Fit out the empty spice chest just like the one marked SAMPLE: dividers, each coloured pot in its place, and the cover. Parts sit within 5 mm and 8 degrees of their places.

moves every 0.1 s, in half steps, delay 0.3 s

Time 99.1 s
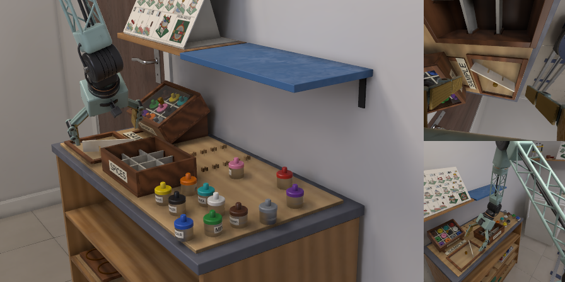C519 R414639697485580558411515456172e383464640

R500494508475452477460
R499498510477452477460
R499500510477452477460
R499502510475452479460
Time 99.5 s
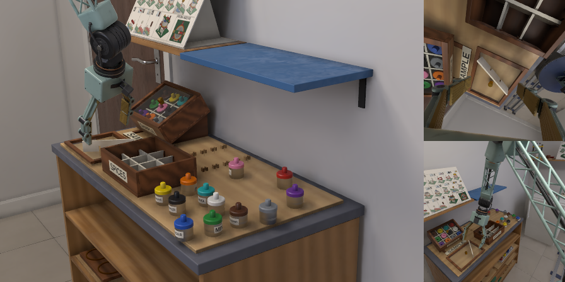C519 R414636698481591536439518423126e373457652

R497506510475452477460
R497508510477450477460
R497508510479452477460
R499508510483460481466
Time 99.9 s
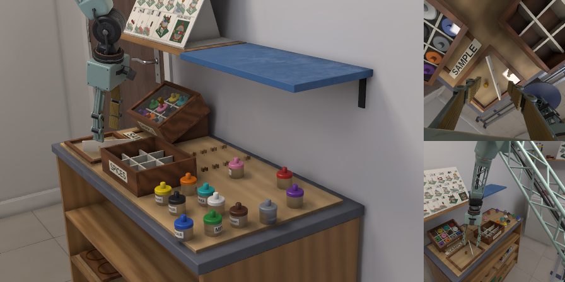C519 R414637700488598516472512405068e366454664

R498508508487470485500
R500510504490482492500
R498512502
hold
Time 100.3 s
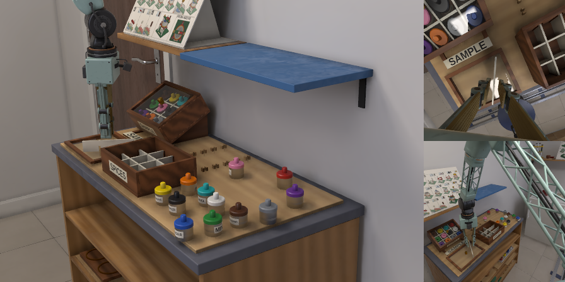C519 R414638701497600503500503400020e362453671

hold
R500500498
hold
hold
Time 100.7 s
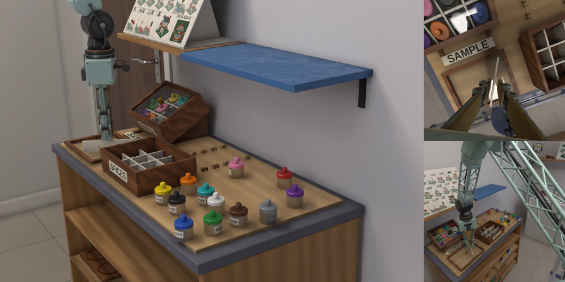C519 R414640702500600500505500400020e361453674

hold
R500516500
R500530500
R500530500
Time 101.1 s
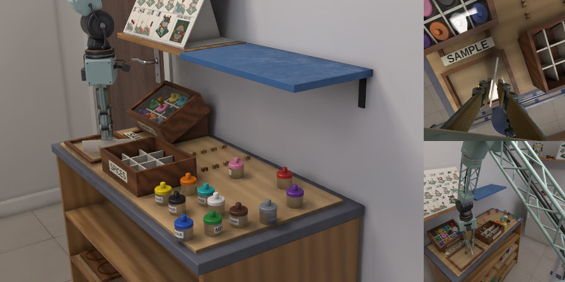C519 R414640701500600500505500400020e361453674

R500516500500500498480
R500504500
hold
R500500500
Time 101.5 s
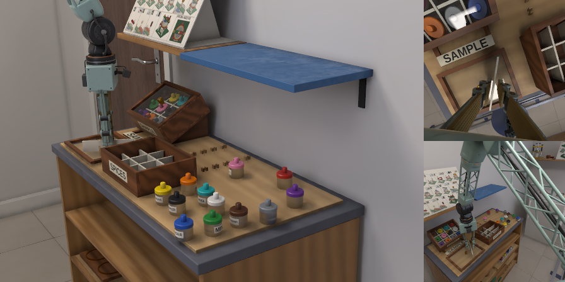C519 R414645701499600500505500400020e364456676

hold
hold
R500498500
R500482500
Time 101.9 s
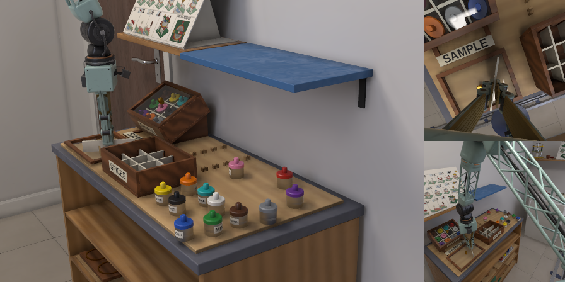C519 R414645701500600500505500400004e364457676

R502464496
R515448477500498498500
R532444454502492496500
R550444430502488496500
R560450415500486496500
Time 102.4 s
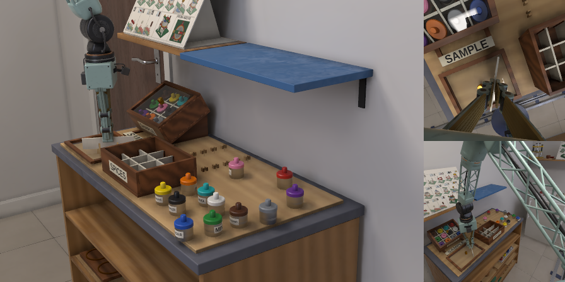C519 R414641701501600500505500400003e362454675

R567458405498486498500
R569464401496486498500
R571470399496484498500
R569478399496484498500
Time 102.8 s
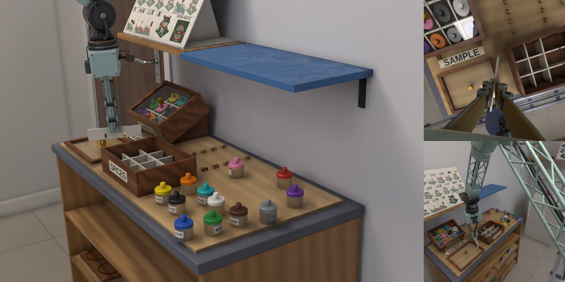C519 R423630688503600502513502401003e360447662

R571484399496486500500
R571492399496486500500
R571502399496486502500
R569512401496488502500
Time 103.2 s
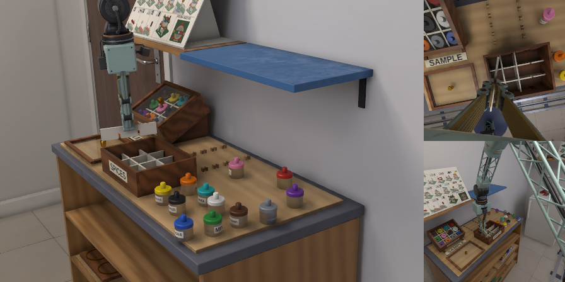C519 R440623665503600502525502403003e365447645

R558520419496490502500
R543524440496492500500
R524522469
R508516490
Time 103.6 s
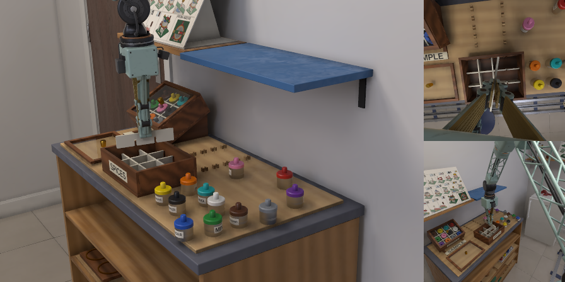C519 R452623647500600502533502406003e372452635

hold
R500502502
R500502502
hold
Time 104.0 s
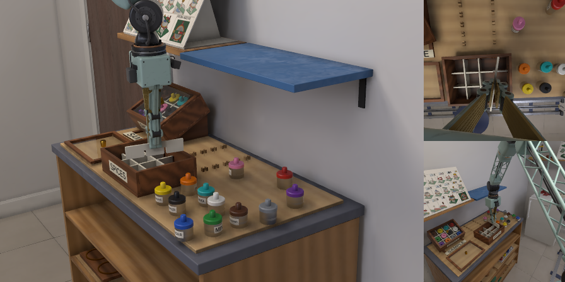C519 R458627638500600501537501407003e377457632

hold
hold
R500516500
R500530500500496500500
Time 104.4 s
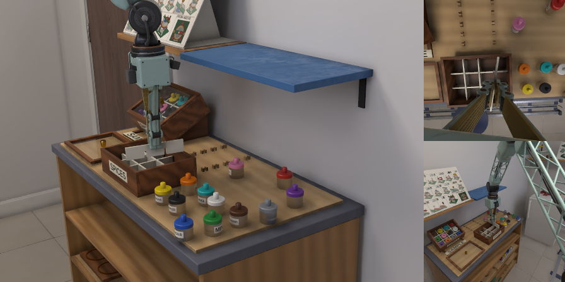C519 R458627638500600500537500407003e377457632

R502538500500478500500
R500536502500462500500
R500536500500472500500
R500538500
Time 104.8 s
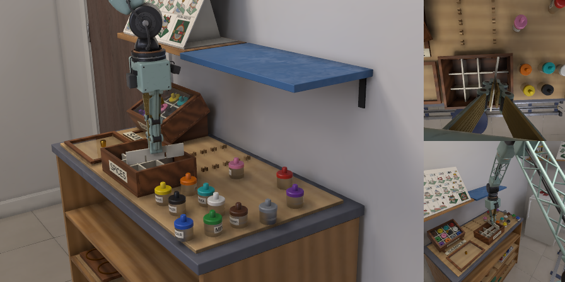C519 R458631638500600500539500408003e379459632

R500540500500498498500
R500540500
R500532500
R498522500500500500512
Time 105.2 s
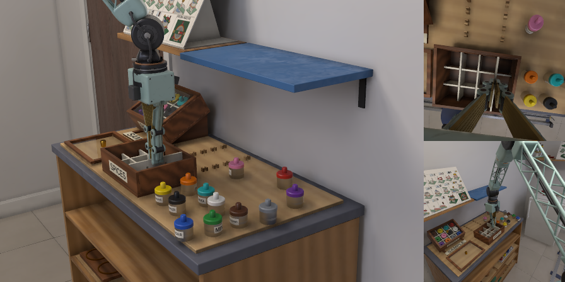C519 R458640639500600500554500416003e384465632

R498512500
R500504500
hold
hold
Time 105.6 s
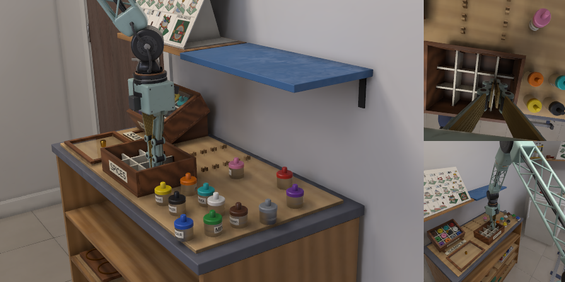C519 R458645639500600500554500416004e386467633

hold
hold
R500496500
R500472500
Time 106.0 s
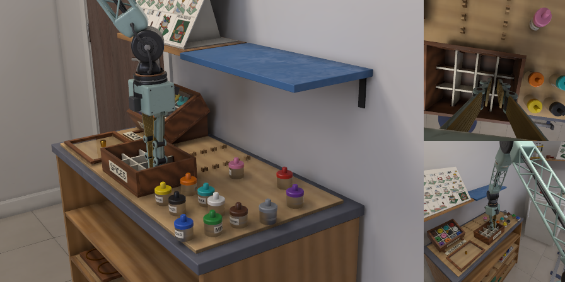C519 R458646639500600500554500416018e387468633

R500444496
R505426472
R513430443
R525448407
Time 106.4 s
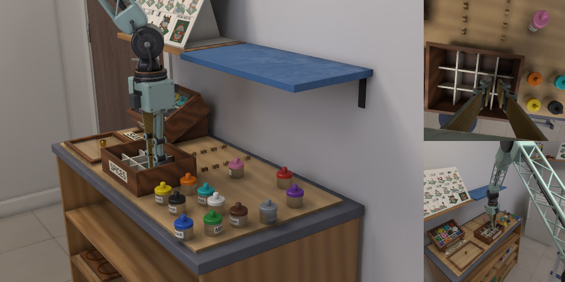C519 R458640638500600500554500416018e384464632

R532468383500500500514
R537492370
R537506368
R537514368
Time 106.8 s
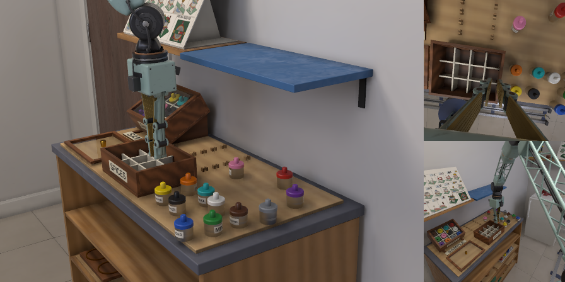C519 R463628622501600501554500416019e380459622

R539518368
R537520368
R539518370
R537516370
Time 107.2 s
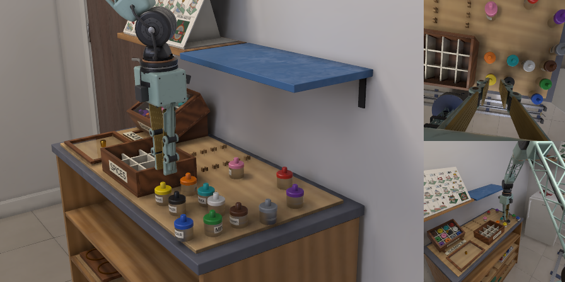C519 R469629598500600501554501416032e383464609

R537516372
R530516389
R522514415496502500500
R512512453
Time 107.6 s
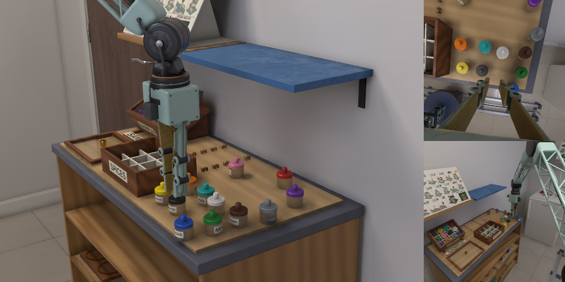C519 R478633567500600502554502416032e389475589

R505514482496500498500
hold
hold
hold
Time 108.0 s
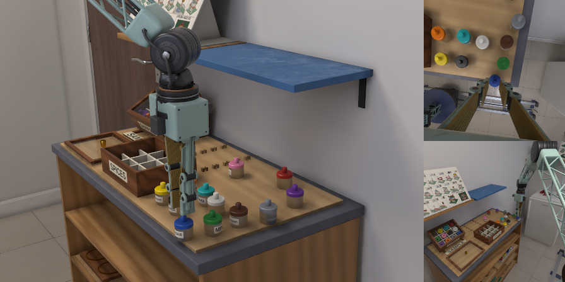C519 R481635556499600502554502416032e391481583

R502516500
R502530500
R502532500
R500518500500500500468
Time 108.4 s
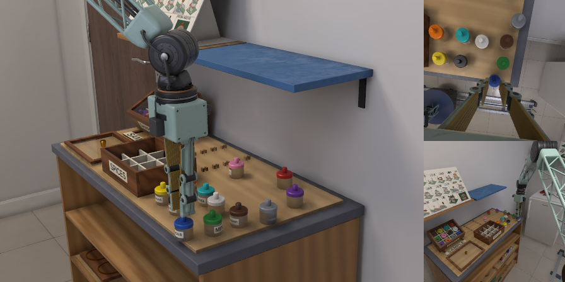C519 R481637556500600500554500416032e391481583

hold
hold
hold
hold
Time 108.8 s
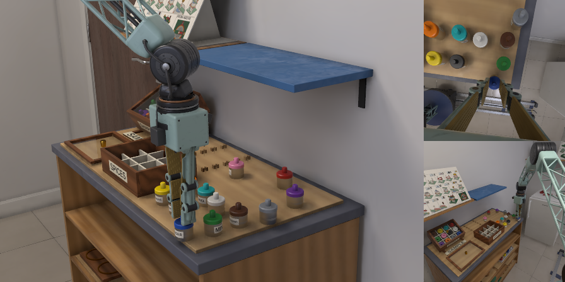C519 R481641556500600500554500416032e393484583

hold
R500498500
R500482500
R498466504
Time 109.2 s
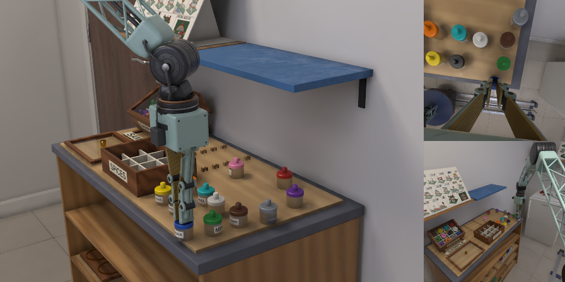C519 R481641556500600500554500416012e393484583

R485460529
R469466561
R456464586498502500500
R451460598
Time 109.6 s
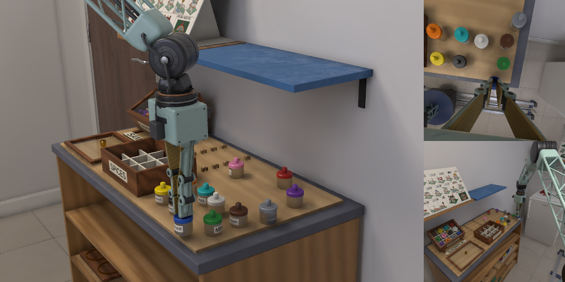C519 R481637556500600500554500416012e391481583

R451460602500500502500
R451460602
R453460604
R455462606
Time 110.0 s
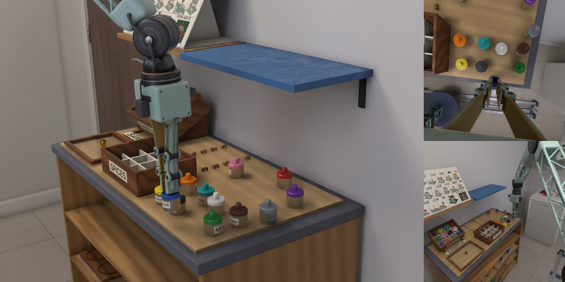C519 R472629574502600499553497415012e384469593

R456468608
R456474608
R456486610504498504500
R458496608
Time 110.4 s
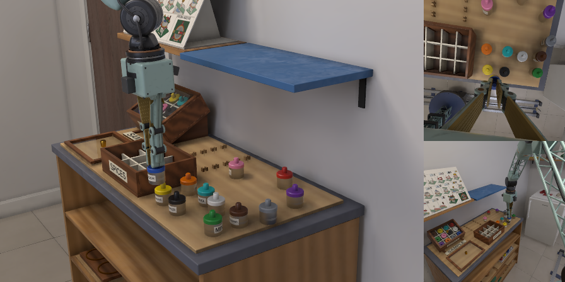C519 R461621599502600498553497415012e374454610

R465508590504500504500
R474514569
R486514537
R495512512
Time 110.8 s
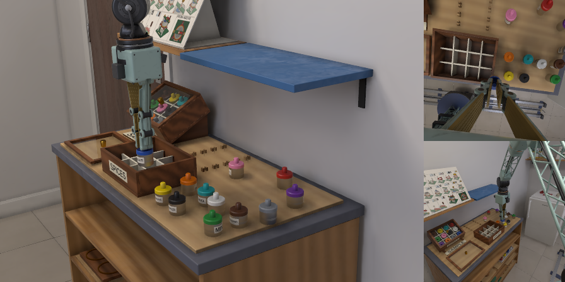C519 R452619621501600498554498416012e369449622

R500508500
R502504498
hold
hold
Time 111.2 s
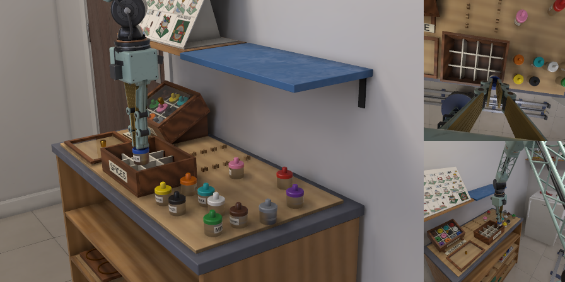C519 R450621625500600499554499416012e370450625

R500524500
R500548500
R500570500
R498570500
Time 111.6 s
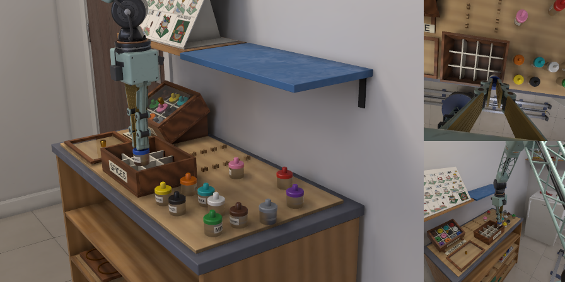C519 R450622625500600500554500416012e370450624

R500556500
R500538500500500498510
R500516500500500498508
hold
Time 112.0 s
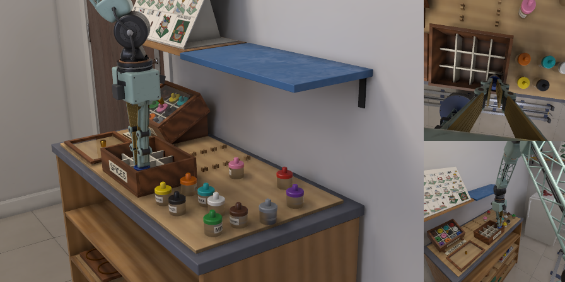C519 R450636625499600500554500416012e377457624

R502502500500500500500
hold
hold
hold
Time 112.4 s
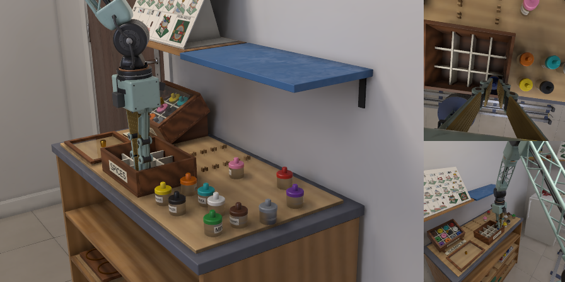C519 R450639625500600500554500416020e380460624

R500474500
R504452494
R517448473502500496500
R537470448504500494500
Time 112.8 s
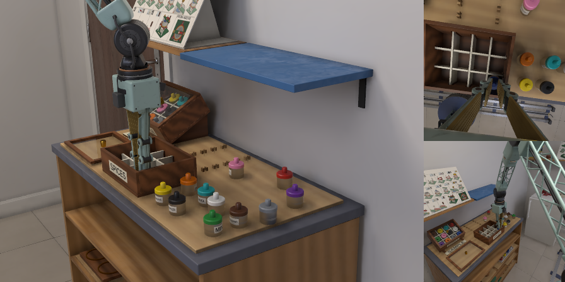C519 R450639625500600500554500416020e380460624

R554494423506500492500
R560508415508500490512
R554522425506500490500
R539522444504500492500
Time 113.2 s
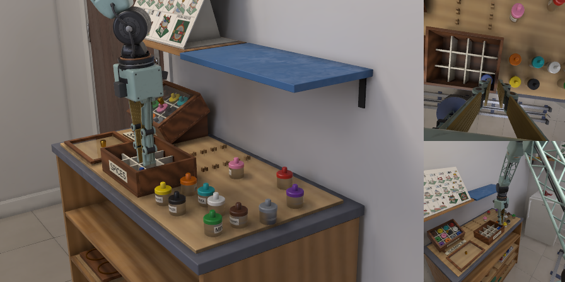C519 R457630616504600502554500416021e377457617

R521520471500500494500
R509514488
hold
hold
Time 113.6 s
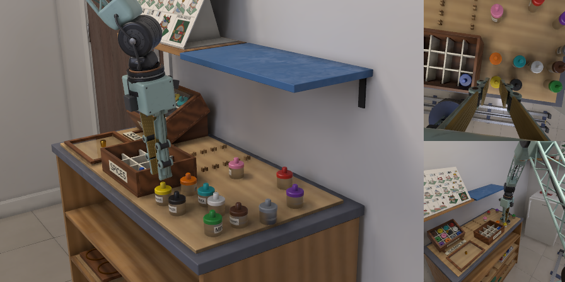C519 R465634604507600507554502416033e381461609

hold
hold
R500516500
R500530500
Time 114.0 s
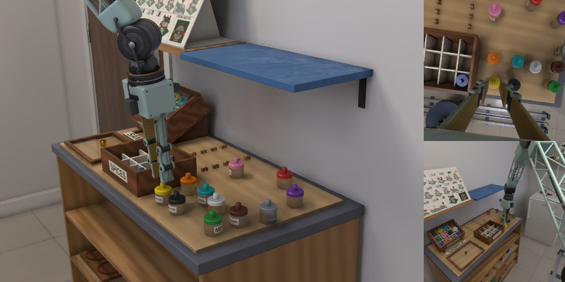C519 R466635604509599506554500416033e382462608

R500532500
R500518500500500500467
hold
hold
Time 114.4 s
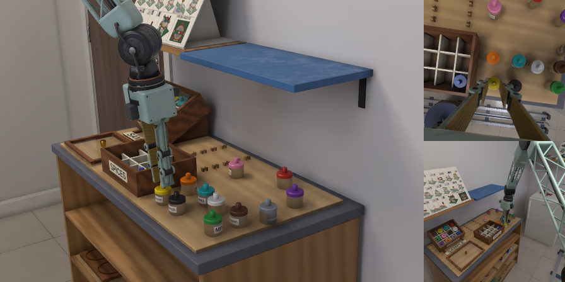C519 R466640604508599506554500416033e383464608

hold
hold
hold
R500496500
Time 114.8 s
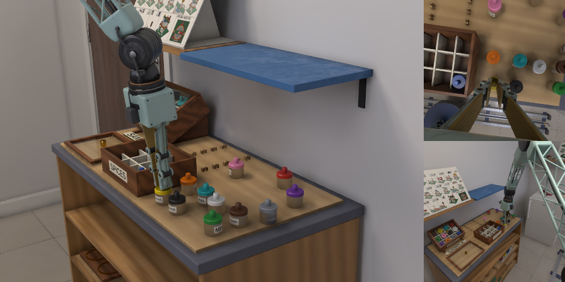C519 R466641604509599506554500416013e384465608

R500482500
R500464504
R499440518500500498500
R498424536500502498500
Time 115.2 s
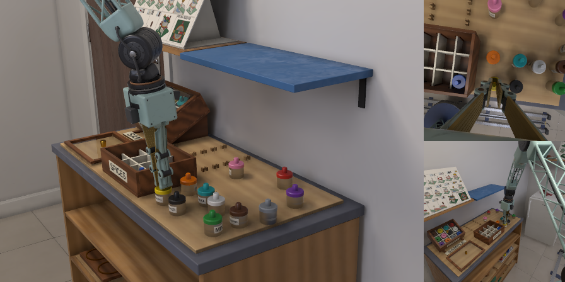C519 R466640604509599506554500416012e384465608

R495416564500502498500
R496422588502502496500
R493442608502502498500
R488462616502502498500
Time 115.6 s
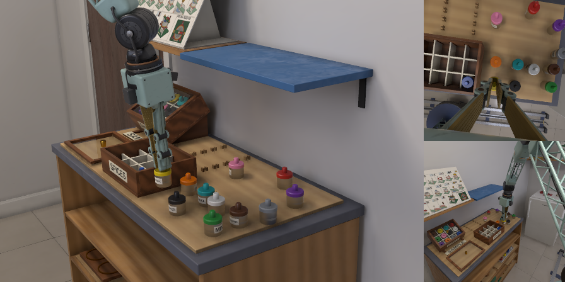C519 R465625611511599506553499415012e375455613

R486488621
R482504623502498502500
R482512625502496506500
R484514621502496506500
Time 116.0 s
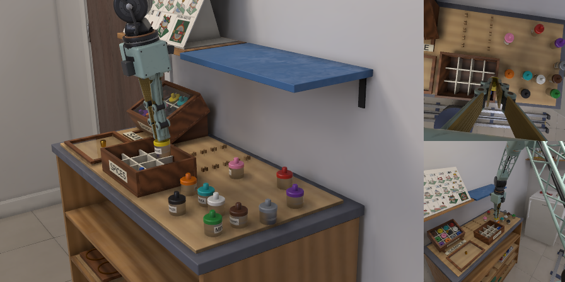C519 R463616634513599505551498414012e369449627

R487514601502498504500
R490514578504498502500
R494514542504498502500
R499512514
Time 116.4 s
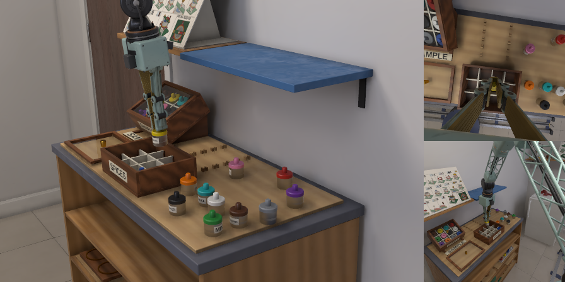C519 R460619657510599504553498415012e369450638

hold
hold
hold
hold
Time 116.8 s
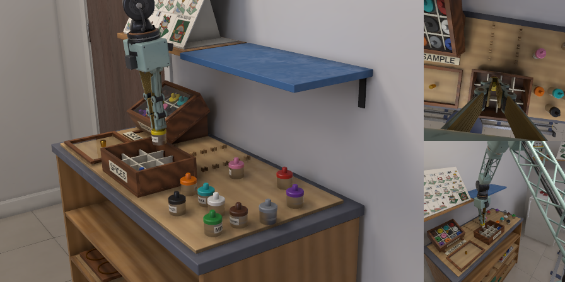C519 R459621665509600505554500416012e371452645

R498524498
R498548498
R500570498
R498570500
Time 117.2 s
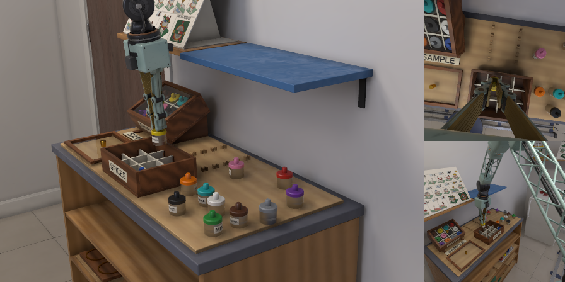C519 R459621664509599506554500416012e371452644

R500556500
R498538500500500498510
R498516500500500498508
R500506500
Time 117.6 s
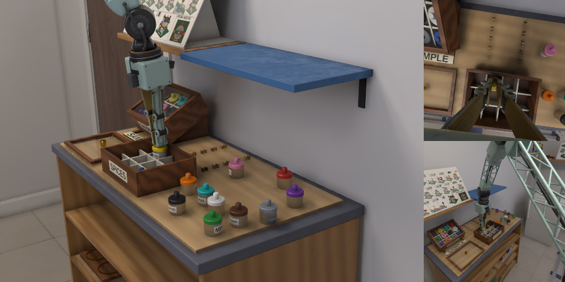C519 R459635664508600506554500416012e377459645

hold
hold
hold
R500474500
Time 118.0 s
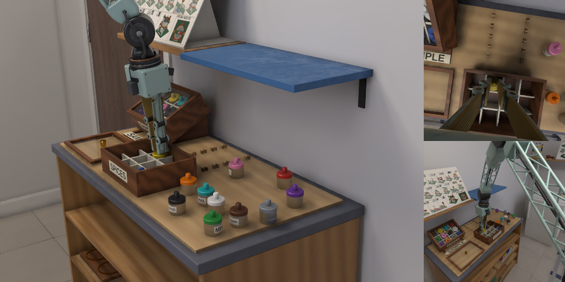C519 R459639664509599506554500416021e380462645

R500452494
R508456466500500502500
R515480433498500504500
R523498403498500506500
R522496389498500504511
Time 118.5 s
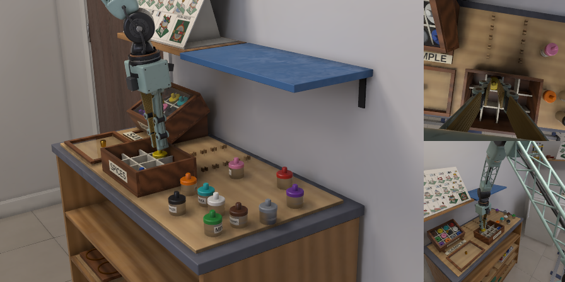C519 R458634664509599506554500416021e377459645

R526498383498500504500
R526500385496500506500
R526502385
R526504383496500504500
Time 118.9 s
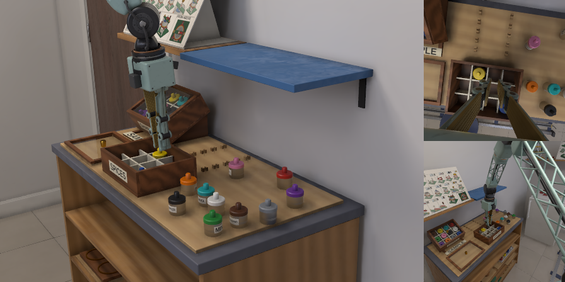C519 R463631646507600505554500416021e378459634

R526506383
R526510385494500502500
R526512387494500502500
R526512391494500502500
